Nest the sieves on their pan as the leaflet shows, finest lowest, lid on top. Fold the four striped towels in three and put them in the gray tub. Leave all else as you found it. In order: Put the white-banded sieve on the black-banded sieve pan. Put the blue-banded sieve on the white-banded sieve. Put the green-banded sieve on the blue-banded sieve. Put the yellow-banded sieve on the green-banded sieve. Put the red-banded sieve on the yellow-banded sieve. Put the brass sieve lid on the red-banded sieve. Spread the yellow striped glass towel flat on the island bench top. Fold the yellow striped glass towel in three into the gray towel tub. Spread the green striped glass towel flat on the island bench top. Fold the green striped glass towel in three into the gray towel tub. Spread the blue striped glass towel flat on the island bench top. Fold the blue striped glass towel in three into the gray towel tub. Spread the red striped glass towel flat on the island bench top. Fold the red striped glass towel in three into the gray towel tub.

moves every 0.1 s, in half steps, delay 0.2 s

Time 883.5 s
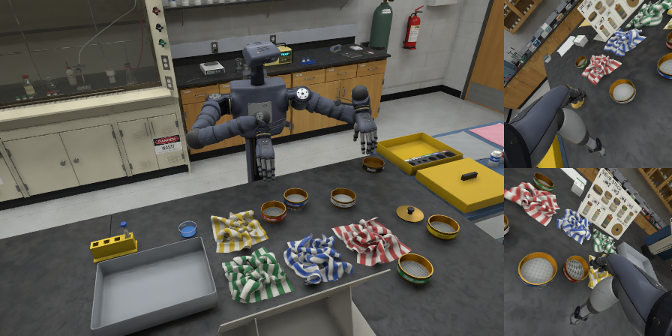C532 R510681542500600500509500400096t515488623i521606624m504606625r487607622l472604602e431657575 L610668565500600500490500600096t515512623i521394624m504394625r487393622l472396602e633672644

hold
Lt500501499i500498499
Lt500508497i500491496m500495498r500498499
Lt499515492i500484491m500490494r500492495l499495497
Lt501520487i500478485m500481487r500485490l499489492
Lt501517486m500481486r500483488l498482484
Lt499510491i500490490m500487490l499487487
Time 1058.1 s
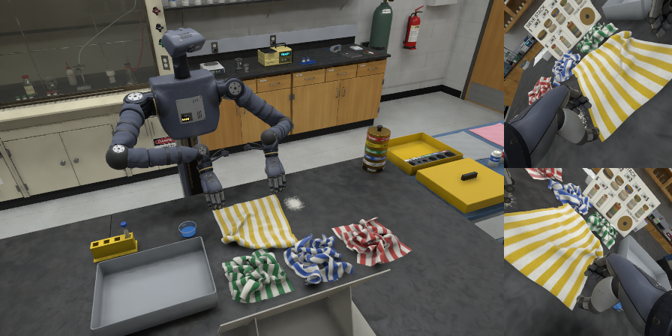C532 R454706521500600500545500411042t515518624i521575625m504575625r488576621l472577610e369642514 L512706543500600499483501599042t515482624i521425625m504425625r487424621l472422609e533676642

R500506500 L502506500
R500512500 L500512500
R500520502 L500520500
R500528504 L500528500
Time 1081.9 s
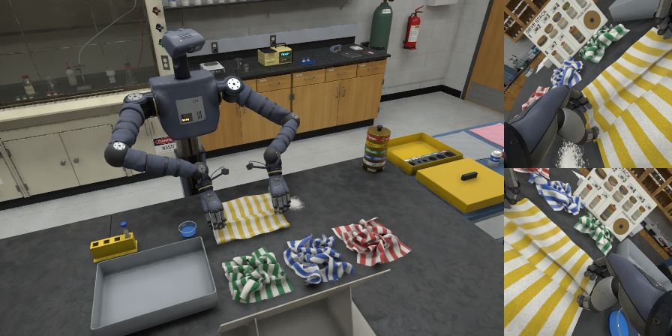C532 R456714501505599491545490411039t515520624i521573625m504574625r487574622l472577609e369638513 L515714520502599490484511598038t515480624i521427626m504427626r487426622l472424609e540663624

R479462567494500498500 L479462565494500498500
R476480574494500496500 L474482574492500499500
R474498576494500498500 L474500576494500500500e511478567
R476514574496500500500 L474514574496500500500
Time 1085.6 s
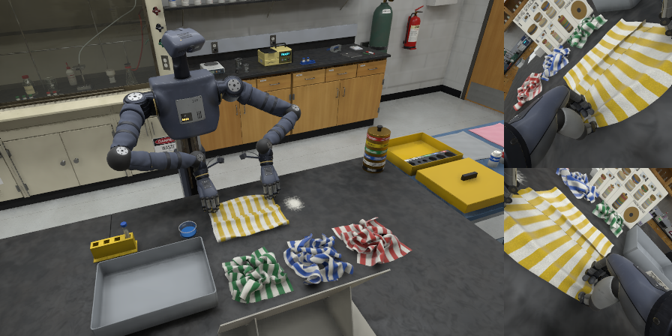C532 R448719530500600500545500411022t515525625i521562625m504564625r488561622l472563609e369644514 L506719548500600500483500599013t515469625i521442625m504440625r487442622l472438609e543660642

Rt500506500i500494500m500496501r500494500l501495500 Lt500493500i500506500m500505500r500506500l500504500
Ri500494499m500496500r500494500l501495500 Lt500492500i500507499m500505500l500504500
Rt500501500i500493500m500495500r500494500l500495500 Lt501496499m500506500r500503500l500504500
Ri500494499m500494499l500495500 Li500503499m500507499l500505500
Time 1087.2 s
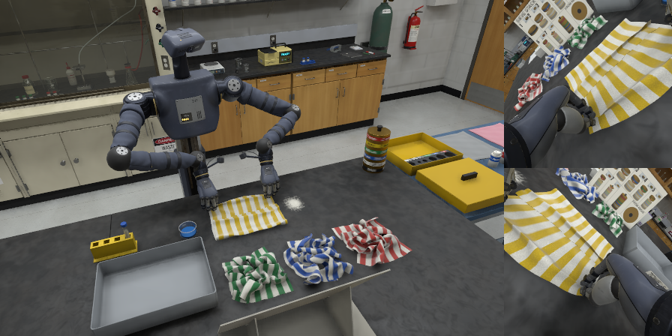C532 R448719530500600500545500411000t515536624i521549625m508550625r487546622l472549609e369644514 L506718548500600499484501599000t514462625i521450626m508449625r487453622l472451609e543660642

R501478490 L502482496502500500500
R503464488502500500500m497487493 L502466494504500500500
R505458484506500502500 L503458486506500500500
R506458478508500505500 L505460480510500503500
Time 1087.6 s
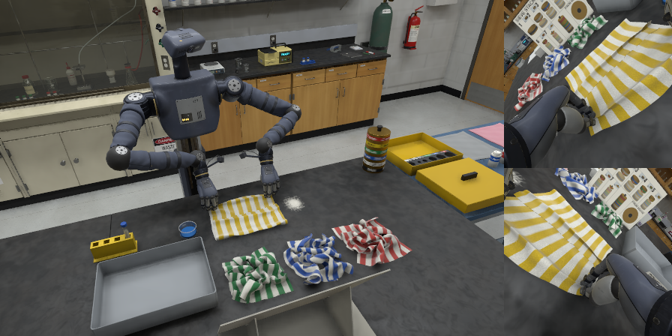C532 R448716529500600500545500411000t515536624i521550625m508550625r487546622l472549609e369643514 L506717547500600500483500599000t514462625i521449626m508449625r487453622l472451609e543659641

R508460473510500505500t506543475i497474486m501487493 L510462475512500503500
R510464469512500505500 L512464469514500503500
R513470465512500507500 L511470465514500501500e500490448
R513476459512500507500 L513476461514500501500
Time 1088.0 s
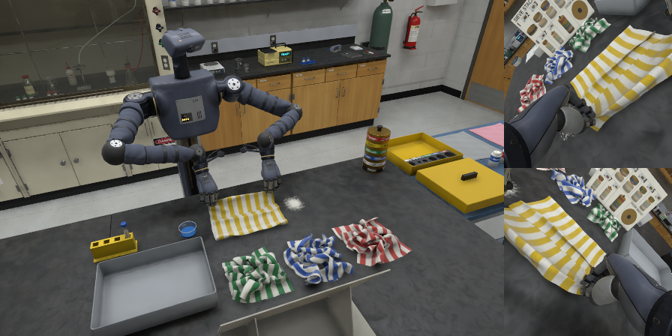C532 R449707524497600506545506411000t515537624i521550625m503549625r487546622l472549609e367636512 L508708544499600507483493598000t514462625i521449626m508449625r487453622l472451609e544657635

R515480457512500505500 L515482457514500503500
R513484457514500507500 L515486455514500503500
R515492455514500507500 L515494455514500501500
R516502453512500507500 L515502455514500501500
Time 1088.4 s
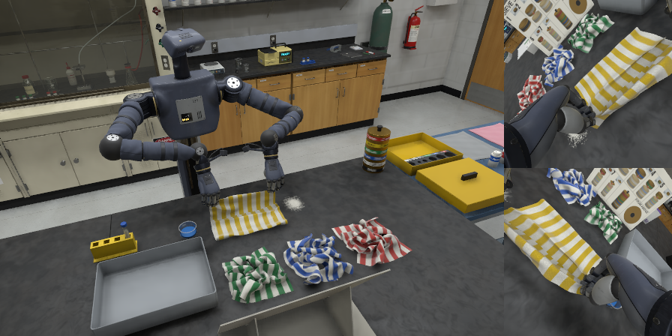C532 R452702516493599515544517412000t515537624i521550626m504549625r487546622l472549609e367631512 L510702536497598518484482597000t514462625i521449626m508449625r487453622l472451609e543655623

R515510455514500505500 L513510455514500503500
R515516457514500505500 L513514455514500503500
R513520457512500507500 L513520457514500501500
R513524461514500507500 L513524461514500501500
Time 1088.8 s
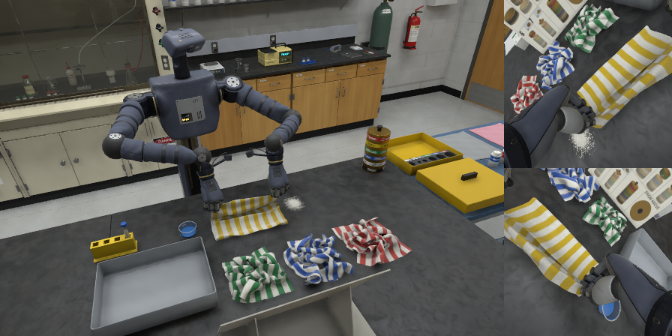C532 R455701508488596524544527414000t515537624i521550626m504549625r487546622l472549609e371630512 L513702527495596527484472595000t514462625i521449626m508449625r487453622l472451609e540655611

R510528467514500507500 L513528465512500501500
R510530471510500507500 L510530471512500501500
R508524479506500504500 L507524480508500501500
R503516488504500502500 L505514488506500500500
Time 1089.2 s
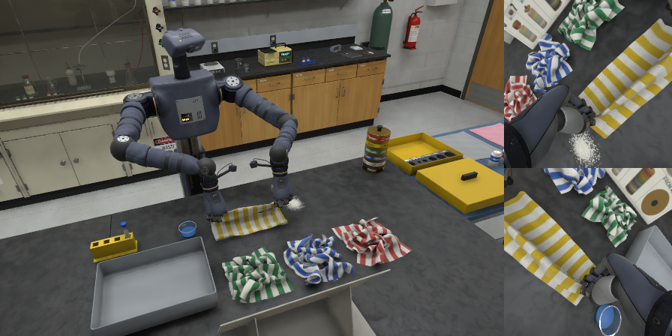C532 R458707498482592536542540418000t515537624i521550626m504549625r487546622l472549609e377633513 L516707517493592539485460591000t514462625i521449626m508449625r487453622l472451609e533656599

R500506496 L502506496
hold
L500500502
hold
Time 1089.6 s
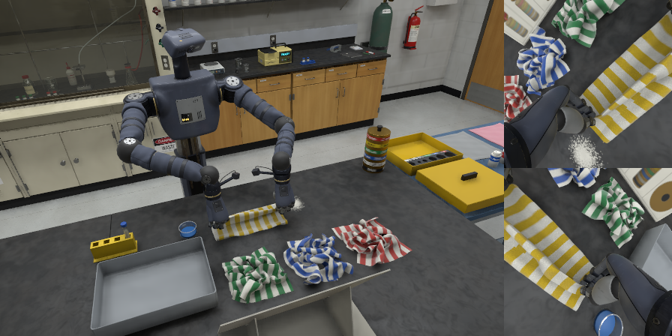C532 R459710495480590539541544420000t515537624i521550626m504549625r487546622l472549609e381636514 L517711514492589544485455588000t514462625i521449626m508449625r487453622l472451609e530656594

hold
hold
hold
hold
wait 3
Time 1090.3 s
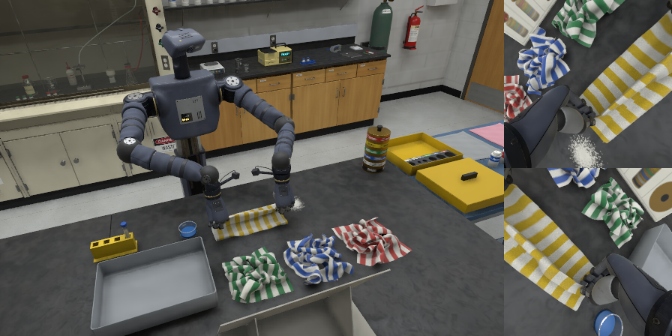C532 R459710495480590539541543420000t515537624i521550626m504549625r487546622l472549609e381636514 L517711515493590544485456588000t514462625i521449626m508449625r487453622l472451609e530656594

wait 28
Rt506542477r500501500 Lt507454472
Rt504533484i498482491m500493495r500504500l500503500 Lt505464482i498517492m497507496r500497500l500497501
Rt501513495i499498497m500504498r500511501l499507500 Lt502486494i499502498m497498499r500492500l499493500
Rt500497500i500509500m500511500r500509500l500513500 Lt501503499i500491500m497491501r500488500l500489500
Rt500494501i500510500m501511501r500510499l500510500 Lt502506499i500490500m499491501r501492500l500490500
Rt500491502i500509500m501508501r500506499l500507500 Lt502509500i500491499m499492500r500493500l500493500
R500500500t500495501i500504500m500503500l500503500 Lt500506500i500496500m500497500l500496500
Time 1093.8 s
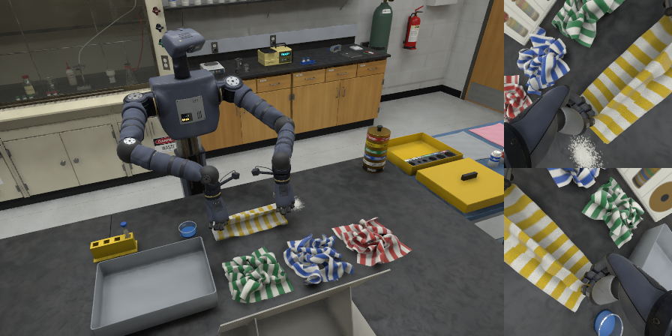C532 R459710495480590539541543420002t515539623i521556625m504557625r487556622l472558609e381636514 L517711515493590544485456588001t514460624i521445625m504443625r487444621l472443609e530656594

Rt500499500i500500499m500499500 Lt500501500
Ri500498500 Li500501500m500501500
Rm500499500
Li500501500
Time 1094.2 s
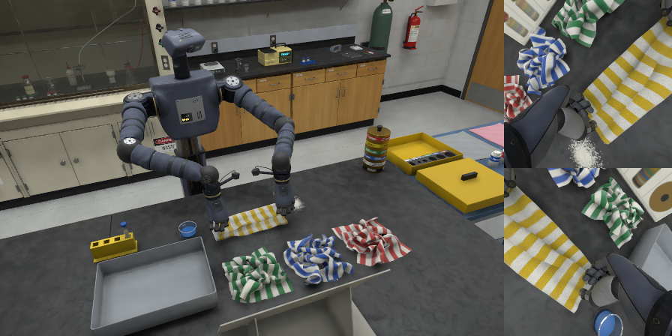C532 R459710495480590539541543420014t515533624i521561625m504561625r487561621l472563609e381636514 L517711515493590544485456588014t515468624i521438625m504439625r487439621l472437609e530656594

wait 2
R500500498498500498500t500492500i500509500m500508500r500509500l500509500 L500500496496500500500t500509500i500491500m500491500r500491500l500491500
R502502494496500498500t500484500i500517500m500516500r500514500l500515500 L503500492494500500500t500517500i500483500m500484500r500483500l499487501
R505504486490502495500t500484500i500516500m500516500l500515500 L505500486488500499500m500485500r500484500l500487500
R507502480486502493500t500490500r500510500l501510500 L505500480484498497500m500491500l501490500
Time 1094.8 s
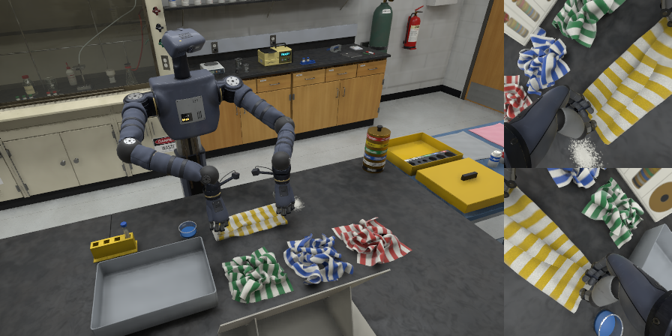C532 R459710495481590538541543419015t515531624i521562625m504562625r487563621l472564609e381636514 L517711514493590543485457589016t515468624i521438625m504438625r487437621l472435609e530656594

R508502475484500493500 L508502477482498497500
R508502473483500491500 L510502471480500497500
R510500471483500491500 L512500469480500497500
R510498469483500491500 L510498469480500497500
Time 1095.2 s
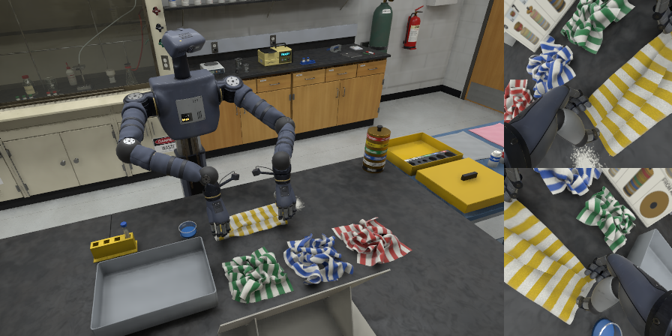C532 R460711490485594530542533416046t515516625i521578625m504578625r487577622l473580609e380636513 L519711510494594533484467593046t515483624i521423625m504423625r487422622l472420610e530657596

R510496467481500491500 L510496469478500496500
R508492469483500491500 L510492471480500497500e504498504
R508480479485500491500 L508480479482500497500
R503468486486500493500 L505468486486500497500
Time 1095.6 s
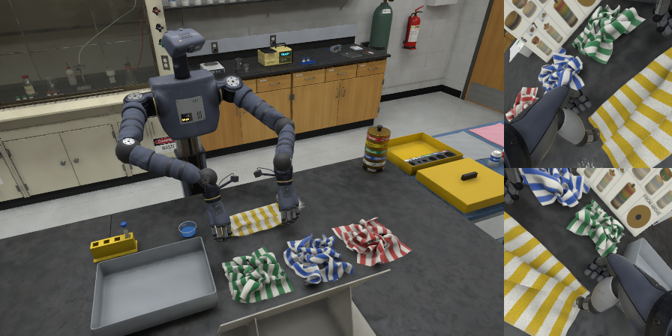C532 R463711483492598517544519412047t515516625i521578625m504578625r487578621l473581609e380636513 L521711502496598518483482597047t515484624i521423625m504422625r487422622l473420610e530658597

R500462496490500495500 L502462496490500497500
R500462502494500498500 L500462502492500497500
R500472504496500498500 L498472504
R500482502 L500482502498500500500
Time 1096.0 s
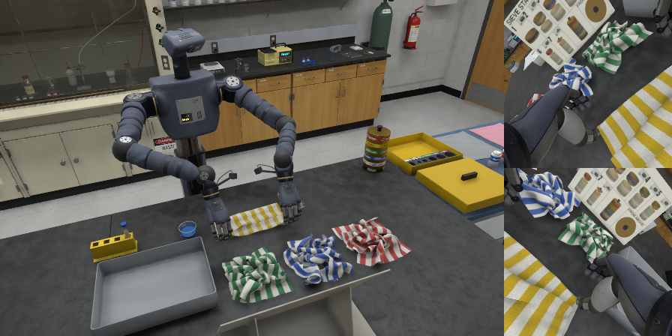C532 R464705479497600507545507411047t515516625i521578625m504578625r487578621l473581609e377633513 L523705498499600507483493598047t515484624i521423625m504422625r487422622l473420610e532657598

R498492500 L500490500
hold
hold
hold
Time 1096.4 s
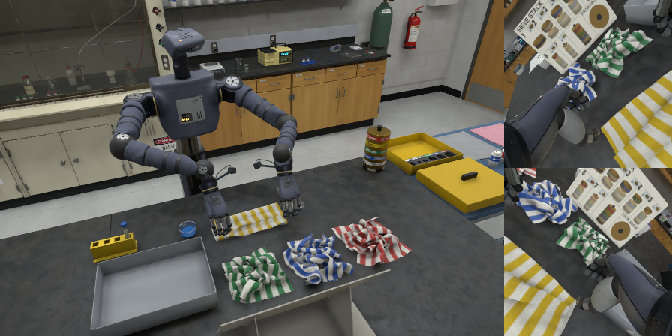C532 R464701479498600505545505411047t515516625i521578625m504578625r487578621l473581609e376631512 L523701499499600505483495598047t515484624i521423625m504422625r487422622l473420610e533656599

R499496510498500500500t500506500i500495500m500495500r500495500l500496500 L495498510498500500500t500494500i500505500m500505500r500505500l500503499
R496494522496502498500 L488494521496502500500
R491488535494502498500i500495500m500495500r500495500l500496500 L481488541494502500500i500505500m500505500r500505500l500503500
R486484549492502497500t500504500m500499500l500496500 L474486554492502499500t500496500m500501500r500503500l500504500
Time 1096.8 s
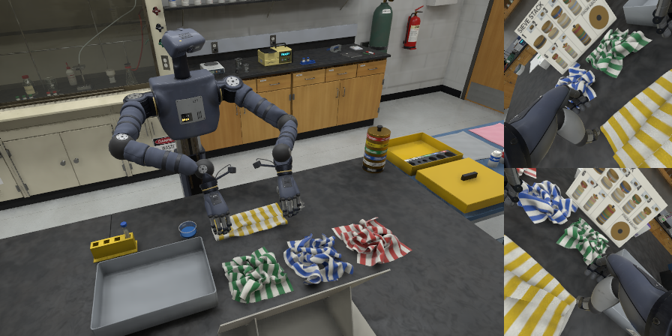C532 R464700481498600504545504411042t515519625i521575626m504576625r487576622l473579609e376631512 L522700500499600504483496599042t515481624i521425625m504425625r487424622l473422609e534656600

R486482559490502495500t501511498i500494499m500497499l500497500 L469484562490504499500t501488498i500506499m500503499
R483484563490502495500t500503500i500497500m500499500 L467486566490504499500t500498500i500502500m500501500l500502500
R483490565490504495500t500498500i500501500 L467490566490504499500t499503500i500499500e523496564
R481494567490504495500 L469494566490502499500
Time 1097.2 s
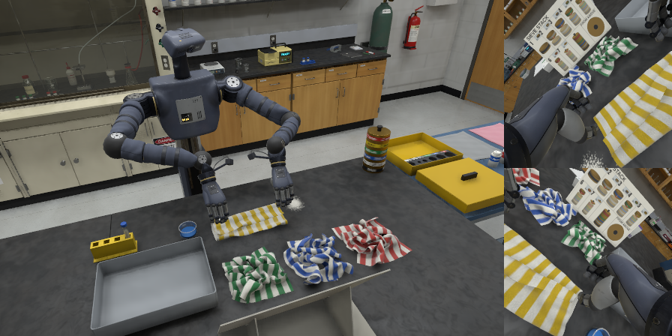C532 R462697490501600498543498410032t515525624i521571625m504573625r487573622l473574609e371629512 L517697510500600498485502599032t516475624i521429625m504428625r487428622l473426609e539657611

R481498567490502497500t500496500i500502500 L471496564490502499500
R483500563490502497500 L472498560490504499500
R486500549492502497500 L479500545492502499500
R492500529496500498500 L488500527494500500500
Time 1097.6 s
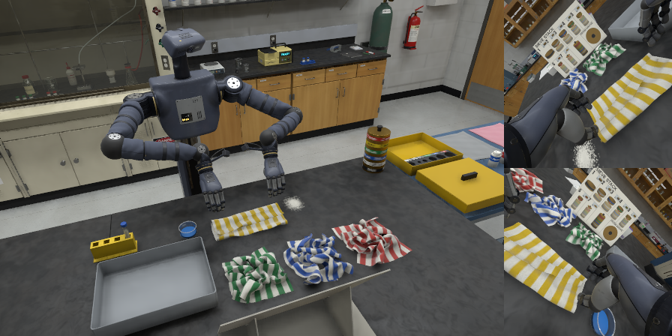C532 R457696506505599489541488409034t515523624i521572625m504572625r487572622l473574609e369630512 L509696525501599488488512599034t515478624i521428625m504429625r487428622l472426609e543657625

R497502512 L493500512
R498502502 L498502502
R500500500
hold
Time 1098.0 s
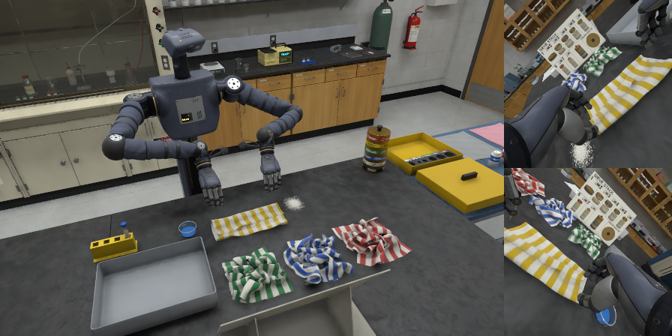C532 R456696511506599486540485410034t515522624i521572625m504572625r487572622l473574609e369631512 L507695531502599484488516598035t515478624i521428625m504429625r487428622l472426609e544657632

R500500500
R500510500e504504500 L500510500e502506500
R500526500e504520500 L500526500e502522500
R500540500e502536500 L500540500e500538500
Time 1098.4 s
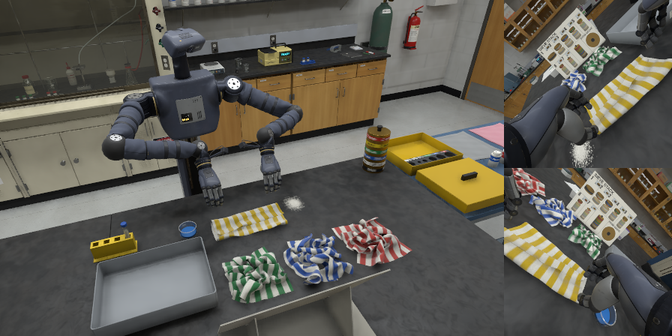C532 R456696511506599486540485410034t515522624i521572625m504572625r487572622l473574609e369631512 L507696531502599485488516598035t515478624i521428625m504429625r487428622l472426609e544657632

R500548498e502544500 L500548500e500544502
R500550500e502546500 L500550500e500544502
R498542500e500544500 L500542500e500542500
R498528500e498536500 L500528500e502538498
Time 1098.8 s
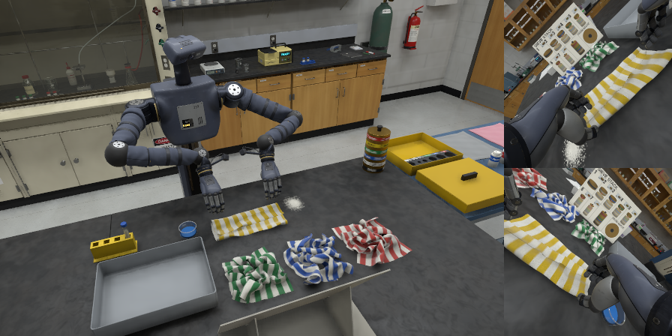C532 R456705511506599486540485410034t515522624i521572625m504572625r487572622l473574609e370638512 L507706531502599485488515598035t515478624i521428625m504429625r487428622l472426609e544664632

R500512500 Le502522498
L500502500
hold
hold
